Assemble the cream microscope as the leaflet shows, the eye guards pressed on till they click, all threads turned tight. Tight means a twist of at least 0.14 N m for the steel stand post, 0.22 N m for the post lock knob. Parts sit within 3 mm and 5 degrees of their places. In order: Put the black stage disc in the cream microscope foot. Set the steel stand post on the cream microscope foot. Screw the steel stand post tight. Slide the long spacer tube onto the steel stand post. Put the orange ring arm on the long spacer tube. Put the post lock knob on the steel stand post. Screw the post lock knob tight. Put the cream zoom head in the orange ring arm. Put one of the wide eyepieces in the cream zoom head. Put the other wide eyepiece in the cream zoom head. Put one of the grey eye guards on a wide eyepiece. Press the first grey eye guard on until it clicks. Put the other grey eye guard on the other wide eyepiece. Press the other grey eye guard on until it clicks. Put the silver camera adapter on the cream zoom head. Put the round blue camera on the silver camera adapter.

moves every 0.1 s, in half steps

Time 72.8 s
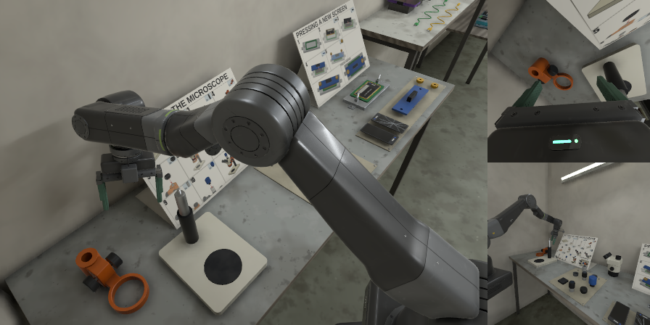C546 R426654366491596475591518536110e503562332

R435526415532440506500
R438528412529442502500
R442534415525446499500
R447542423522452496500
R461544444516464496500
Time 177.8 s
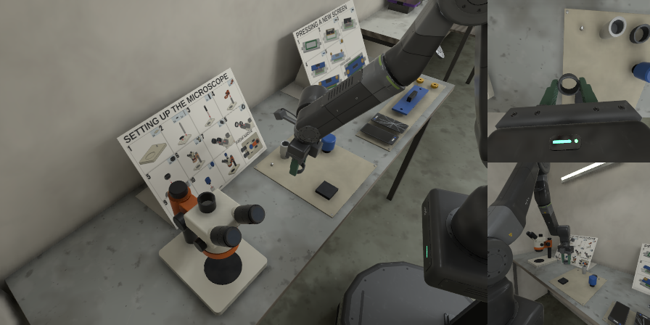C546 R532669408491599509557497582041e581536371

R491438399512504515500
R490440400512504517500
R492442401511504517500
R491442399511506517500
R489440400512506517500
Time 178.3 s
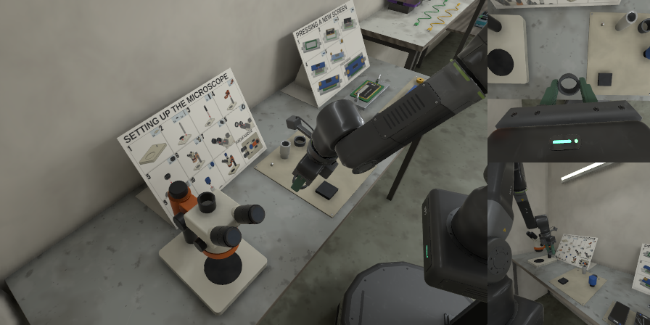C546 R529653380477595522561497579041e598526353

R486440401512504517500
R482442402512504517500
R478440402512504517500
R472440404511504519500
R466440406511504517500
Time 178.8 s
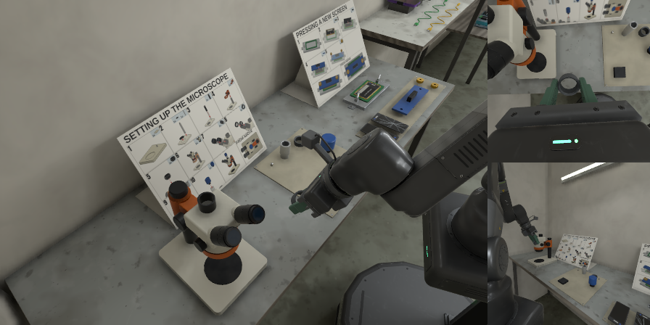C546 R523636352463586535565497576041e610523343

R459440409512504515500
R449440412512504515500
R441442417510502516500
R432444424510502516500
R428456436507502513500
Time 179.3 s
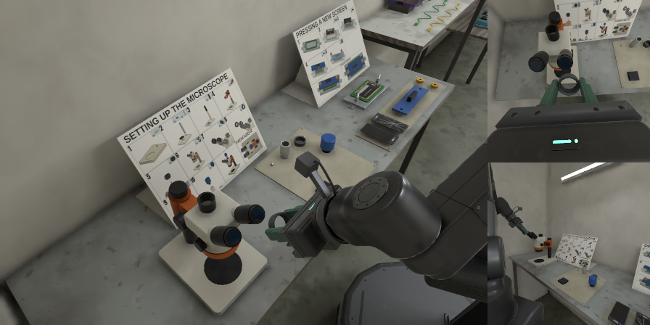C546 R508620328452576545568499574041e605525333

R432470452506500511500
R444488473505500509500
R457504492
R472510506501500504500
R484510510
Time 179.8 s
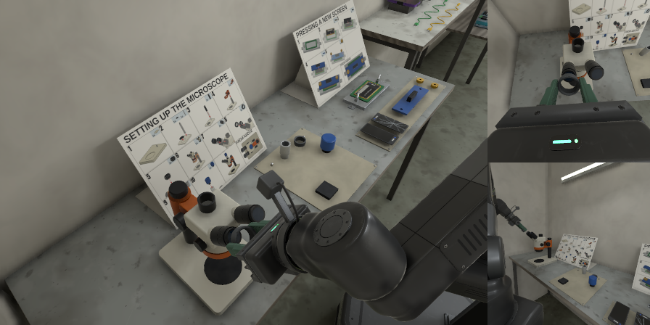C546 R494618321448571548568500573041e595530327

R496506508
hold
R503498501
hold
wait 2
R503500503
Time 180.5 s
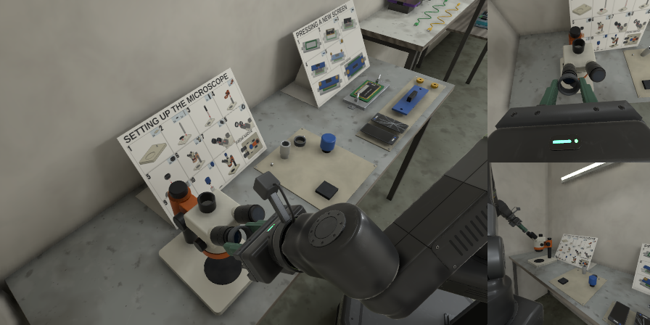C546 R493619322448570548568500573041e595531327

hold
R501498504
hold
hold
R503498501
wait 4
R498506507
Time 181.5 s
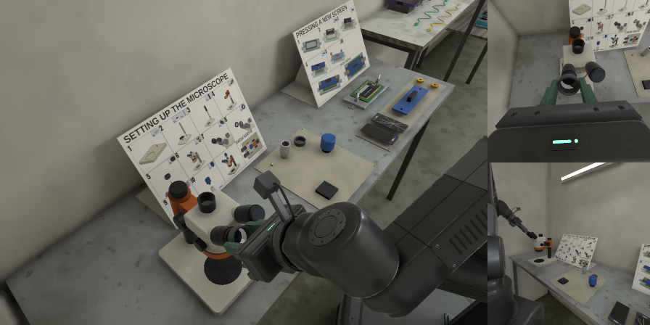C546 R493619322448570548568500573041e595531327

R493514511
R491514512
R494508508
R496506506
R496506506
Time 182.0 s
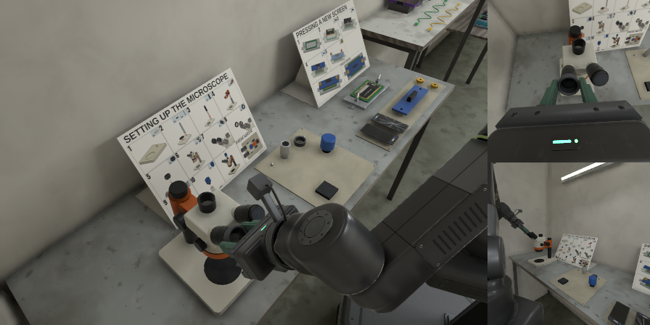C546 R491622325448570548568500573041e592532327

R496504506
R497504503
hold
R497504503
hold
hold
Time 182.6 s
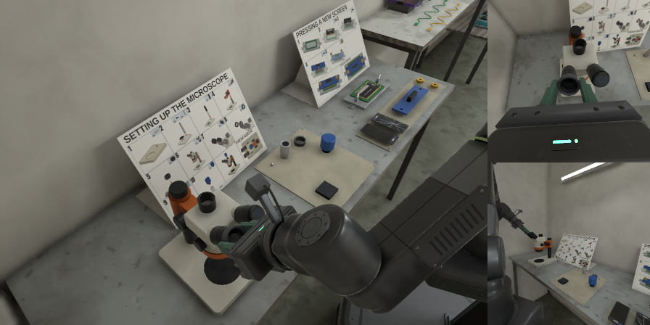C546 R490622325448570548568500573041e591532327

R501502502
R501500502500500500511
R501500502
hold
hold
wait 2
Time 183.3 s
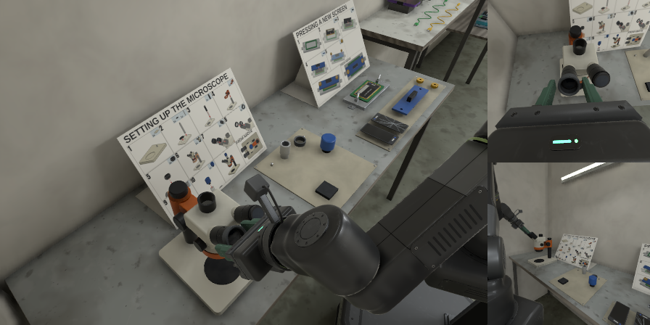C546 R490622325448570549568500573052e591533327

R511488494
R517480488
R517478488
R514482493502502499500
R509490497
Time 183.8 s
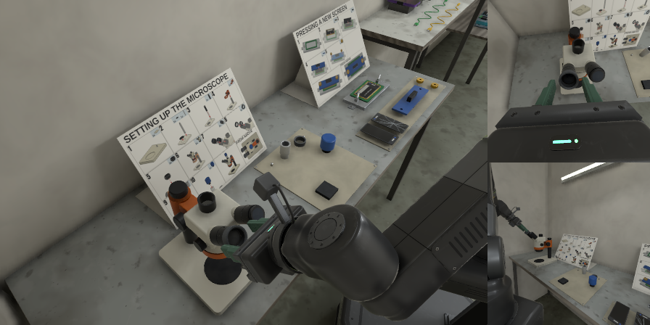C546 R493618322448570549569499573052e594531326

hold
hold
R501498502500500500475
hold
hold
hold
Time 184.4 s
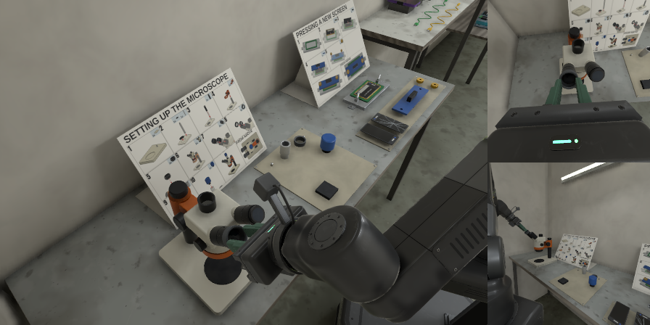C546 R493618322449570550569499573027e594531326

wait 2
R503500501
R499504504
R496506508
R496508508
R496506508
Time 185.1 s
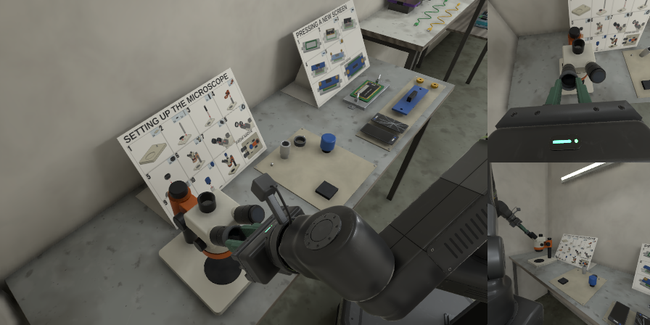C546 R492620323449570549569499573027e593532326

hold
hold
R496506508
R493510509
R491512510
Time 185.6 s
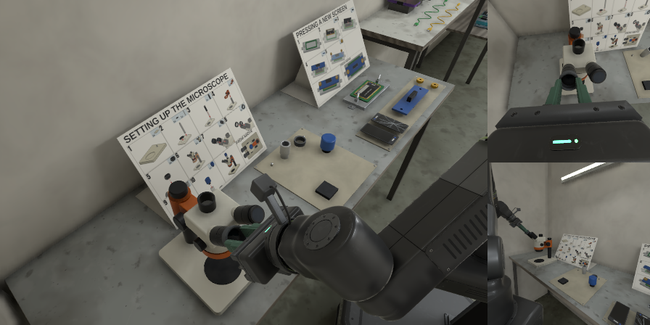C546 R492620323448570549569499573027e593532326

R490516512
R488518515
R488520515
hold
hold
R491516512
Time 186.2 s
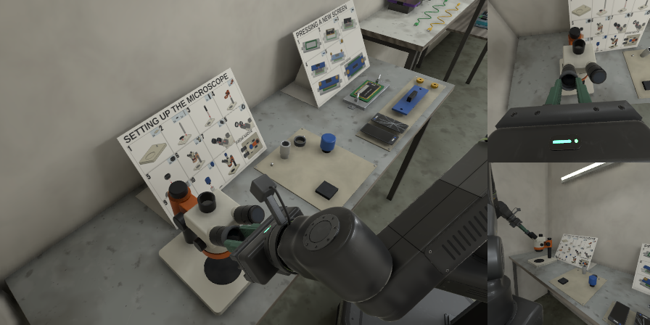C546 R492620323448570550569499573027e592532326

R494510508
R498506507
R499504504
R499502504
hold
